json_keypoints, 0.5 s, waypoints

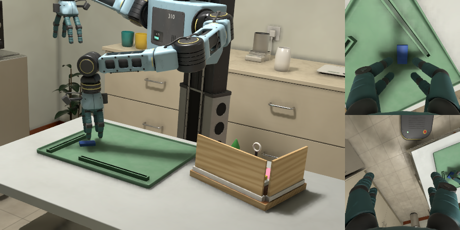R 432 -197 294, 0 0 -100, 0 100 0, 112, tips 19 -66 131, 19 66 131, -19 66 131, -19 -66 131. L 524 159 51, -5 1 -100, -35 -94 0, 37, tips 18 27 131, 19 -27 131, -19 -26 131, -19 26 131. Base. Camera 1240 1401 577, -61 -73 -31, -78 63 6
{"right": {"points": [432.0, -196.8, 414.4, 431.8, -262.6, 294.4, 431.8, -130.9, 294.4], "thumb": [18.6, -65.9, 131.2], "index": [18.6, 65.7, 131.2], "middle": [-18.6, 65.7, 131.2], "ring": [-18.6, -65.7, 131.2]}, "left": {"points": [529.4, 157.8, 171.2, 513.6, 132.5, 51.4, 533.9, 186.1, 51.2], "thumb": [18.4, 26.8, 130.7], "index": [18.6, -26.8, 131.0], "middle": [-18.6, -26.2, 130.9], "ring": [-18.6, 26.4, 130.9]}, "base": [0.0, 0.0, 0.000]}

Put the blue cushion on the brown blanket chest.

{"right": {"points": [432.5, -197.1, 414.1, 432.2, -262.9, 294.1, 432.2, -131.2, 294.2]}, "left": {"points": [528.9, 159.2, 165.3, 513.7, 134.3, 45.5, 533.5, 186.9, 45.2], "thumb": [18.4, 27.1, 130.6], "index": [18.6, -25.1, 131.0], "middle": [-18.6, -24.7, 130.9], "ring": [-18.6, 24.9, 130.9]}}
